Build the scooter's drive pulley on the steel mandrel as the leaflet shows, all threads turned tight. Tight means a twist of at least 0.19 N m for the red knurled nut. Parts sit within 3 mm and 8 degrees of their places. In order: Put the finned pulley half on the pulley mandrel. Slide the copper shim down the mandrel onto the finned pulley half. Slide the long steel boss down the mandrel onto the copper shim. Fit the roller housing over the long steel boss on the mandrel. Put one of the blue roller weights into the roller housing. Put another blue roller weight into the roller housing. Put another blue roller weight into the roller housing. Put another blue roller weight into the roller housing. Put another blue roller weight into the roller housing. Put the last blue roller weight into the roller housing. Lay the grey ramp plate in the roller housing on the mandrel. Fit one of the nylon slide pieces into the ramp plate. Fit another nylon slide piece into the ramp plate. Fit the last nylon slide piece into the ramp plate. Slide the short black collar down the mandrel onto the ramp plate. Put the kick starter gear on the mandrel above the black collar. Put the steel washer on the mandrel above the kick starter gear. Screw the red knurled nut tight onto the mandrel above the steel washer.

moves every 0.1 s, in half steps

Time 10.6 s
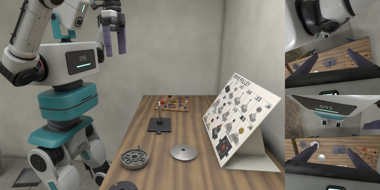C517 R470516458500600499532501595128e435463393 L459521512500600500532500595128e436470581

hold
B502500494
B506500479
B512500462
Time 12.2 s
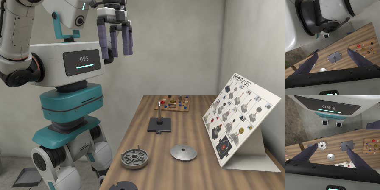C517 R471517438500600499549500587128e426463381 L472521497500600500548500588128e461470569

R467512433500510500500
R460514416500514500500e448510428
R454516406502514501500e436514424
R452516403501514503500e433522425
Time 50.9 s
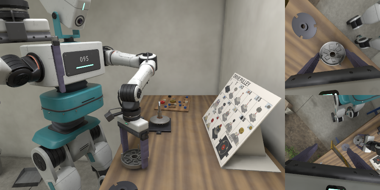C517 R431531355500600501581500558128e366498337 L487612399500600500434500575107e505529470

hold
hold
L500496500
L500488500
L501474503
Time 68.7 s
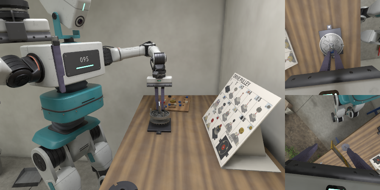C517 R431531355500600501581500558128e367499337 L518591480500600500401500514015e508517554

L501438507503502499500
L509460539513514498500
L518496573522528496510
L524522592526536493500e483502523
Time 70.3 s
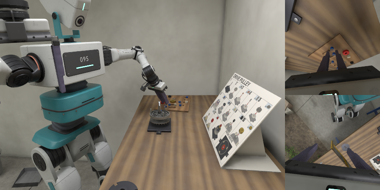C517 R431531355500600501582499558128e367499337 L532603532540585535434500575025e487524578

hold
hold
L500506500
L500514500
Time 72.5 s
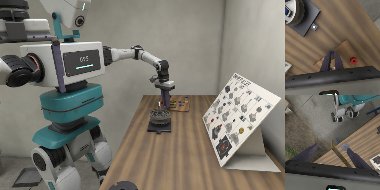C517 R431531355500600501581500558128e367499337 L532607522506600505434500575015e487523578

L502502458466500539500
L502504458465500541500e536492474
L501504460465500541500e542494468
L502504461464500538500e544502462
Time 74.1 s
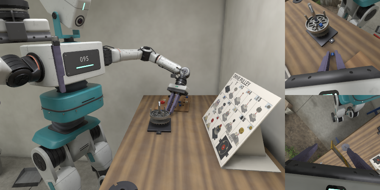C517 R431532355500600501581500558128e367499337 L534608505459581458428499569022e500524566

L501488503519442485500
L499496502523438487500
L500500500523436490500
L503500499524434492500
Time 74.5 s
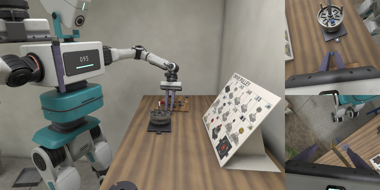C517 R431531355500600501581500558128e367499337 L534607506488591460404500529022e487523578

L502500501527434496500
L499502502527436500500
L499502502528436503500
L501502503528434508500
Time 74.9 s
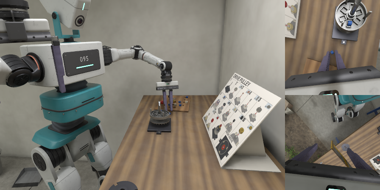C517 R431531355500600501581500558128e367499337 L534607506503597476401500487022e486523578

L501502503527434509500
Re500500500 L499502502523438512500e547486461
L500500500517450511500
L502500501511466508500
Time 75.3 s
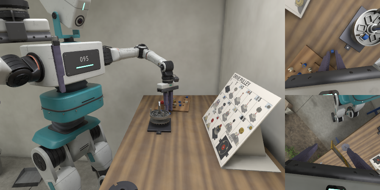C517 R431531355500600501581500558128e367499337 L534607506502600497420500440022e496521571

L499502502507482504500
hold
hold
hold
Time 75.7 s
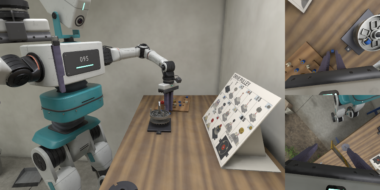C517 R431531355500600501581500558128e367499337 L534607506500600500425501434022e497521569

L498508499499502502500
L498516499499504502500
L498520499500504500500
L500518500500502500478
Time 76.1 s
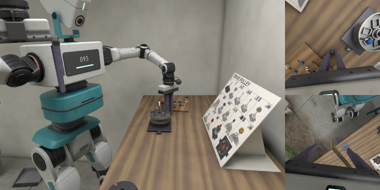C517 R431531355500600501581500558128e367499337 L533610506500600500424500435022e498521568

L500510500
hold
L500500500
hold
hold
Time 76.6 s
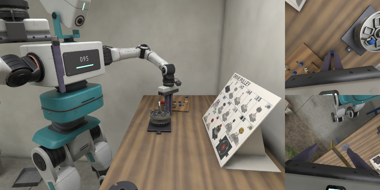C517 R431531355500600501581500558128e367499337 L533611506500600500424500435012e498521568

L500498500
L500488500
L497472494
L484454478500496500500
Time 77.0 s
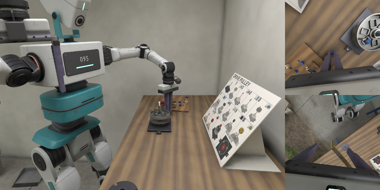C517 R431531355500600501581500558128e367499337 L533607505500600500424500435012e498521569

L468442461500492500500
L454438442500488500500
L445440428500486500500
L441440424502484501500e536468453
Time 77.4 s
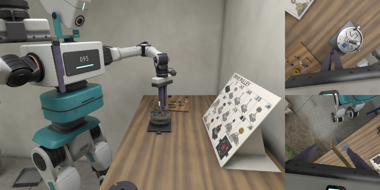C517 R431531355500600501581500558128e367499337 L522593491501600500430500428012e501518565

L442442425501484503500
L446456431499486502500
L454476442499488502500
L473500466
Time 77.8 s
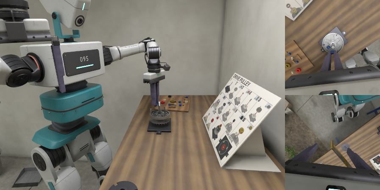C517 R431531355500600501581500558128e367499337 L511585478500600501438501422012e508512553

L490518488
L500518500
hold
hold
hold
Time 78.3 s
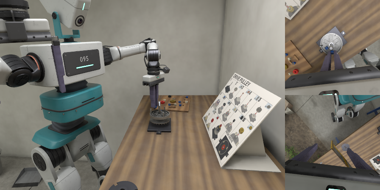C517 R431531355500600501581500558128e367499337 L511588477499600500438500422012e509512552

L500510500500502500500
L501520503500506500500
L501526503500506500500
L501526503498506499500
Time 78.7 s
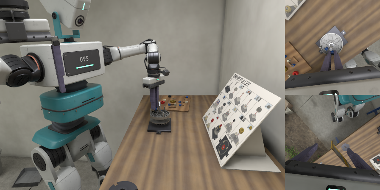C517 R431531355500600501581500558128e367499337 L511592477499600500436500424012e509514552

L502522501
L500516500500502500510
L500508500500500500503
L500504500500500500500
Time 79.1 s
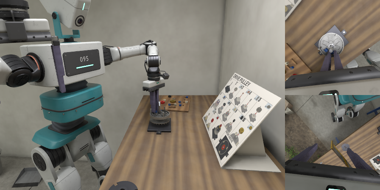C517 R431531355500600501581500558128e367499337 L511595477500600500434500425012e510515552

hold
hold
hold
hold
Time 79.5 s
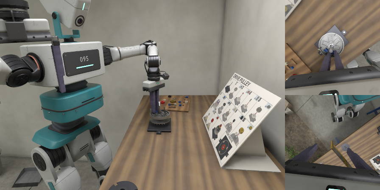C517 R431531355500600501581500558128e367499337 L511596478500600500434500425015e510515552

hold
hold
hold
L500486500
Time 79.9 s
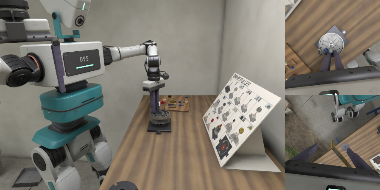C517 R431531355500600501581500558128e367499337 L511595478500600500434500425015e510515552

L502476505502502501500
L514478530506514505500e491488513
L527486557511526510510e484494526
L535502579516536513500e483502527
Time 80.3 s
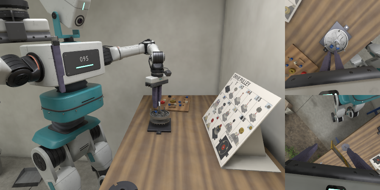C517 R431531355500600501581499558128e367499337 L515591486495600506424500435017e507514555

L541516594519542515500
L544522597522546514500
L545522600523546512500
L545522600525546508500
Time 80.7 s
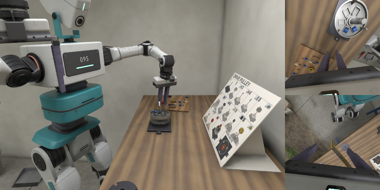C517 R431531355500600501581499558128e367499337 L524595505490597522408499460025e505516560

L544522597526546507500
L546522598525546504500e493504510
L544520597526546502500e489504517
L540518588522542500500e487508516
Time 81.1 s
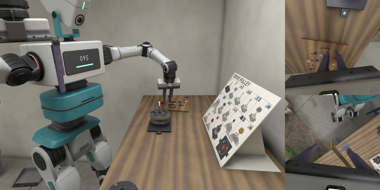C517 R431531355500600501581499558128e366498337 L533600527497590542400500494025e503518563

L535518575521536499500e487508516
L527512552515526497500e489508512
L516504531508516497500e489500512
L506500514e495500506
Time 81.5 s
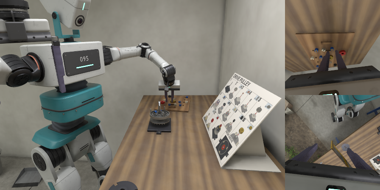C517 R431532355500600501581500558128e367499337 L539603540508585552401500515025e500519566

L501500503503502499500
L500502500
L500500500500500500500
hold
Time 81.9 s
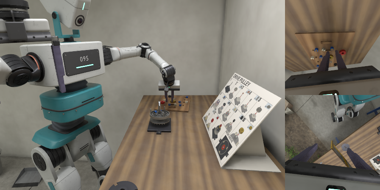C517 R431531355500600501581500558128e367498337 L539603540508585553401500515025e500519566

L500502500
L500508500
L500514500
L500520500
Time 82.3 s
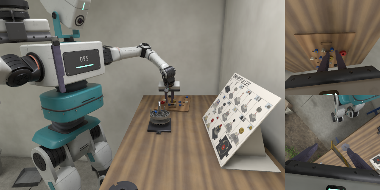C517 R431531355500600501581500558128e367498337 L539605540508585552401500515025e500519566

L498524499
L498522499
L500516500500500500482
L500508500
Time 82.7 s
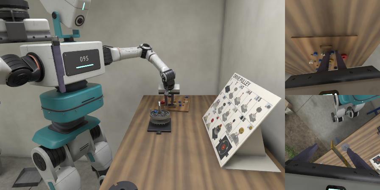C517 R431531355500600501581500558128e367498337 L539609540508585553401500515025e501520565

hold
hold
hold
hold
L500498500
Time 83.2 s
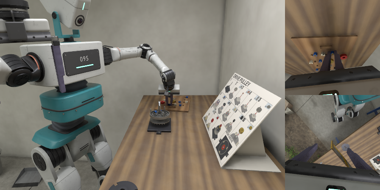C517 R431531355500600501581500558128e367498337 L539609540508585553401500515015e501521565

L500488500
L500478496496500500500
L499476481480500503500
L494478463463500506500
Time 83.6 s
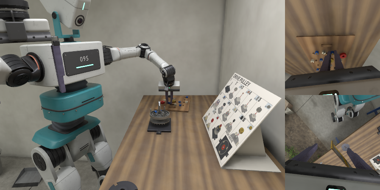C517 R431531355500600501581500558128e367498337 L539606538507588547401500515015e499520568

L493490453453500507500
L491502448448500509500
L493506444446500508500
L493508444446500508500
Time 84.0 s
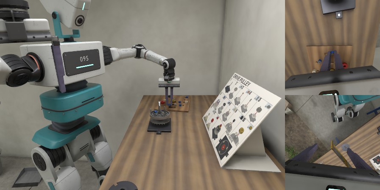C517 R431531355500600501581500558128e367498337 L537605525501600505401500515015e489521576

L492508446446500508500
L494506447446500508500
L492506446446500508500
L492508446446500508500
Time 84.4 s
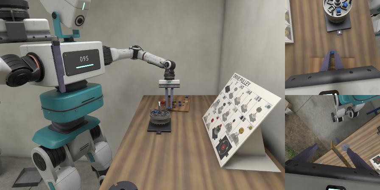C517 R431531355500600501581499558128e367498337 L535606515495595470401500515015e482523581

L492510446446500508500
L494514452451500508500
L496518469469500504500
L498520487488498501510
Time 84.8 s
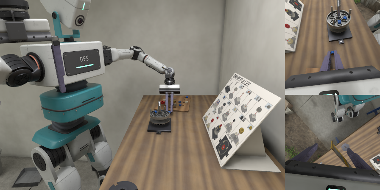C517 R431531355500600501581500558128e367499337 L534610505491579439401500515015e482524581

L499514497497500501507
hold
L500500500500500500500
L498498499
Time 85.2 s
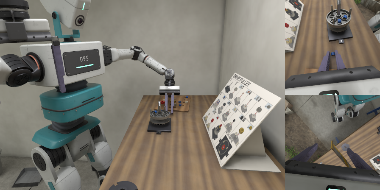C517 R431531355500600501581500558128e367498337 L534611505490579439401500515022e483524580

L500490500
L500480500503506499500
L500478500511526497500
L501480498519546494500
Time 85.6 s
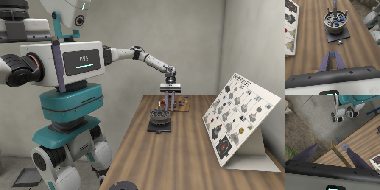C517 R431531355500600501581500558128e367498337 L534608505487581443403501524022e484524580

L502490501524558492500
Re500502500 L502498501524564488500e559482452
L500500500524564485500
L502500501521564482500
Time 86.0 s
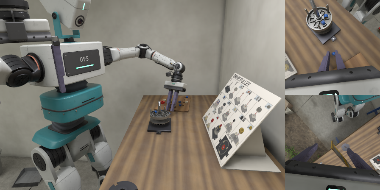C517 R431532355500600501581500558128e367499337 L535607505473591468424500565022e496521570

L499502502517564480500
L501502503516564479500
L502500501513562475500
L502500501509562473500
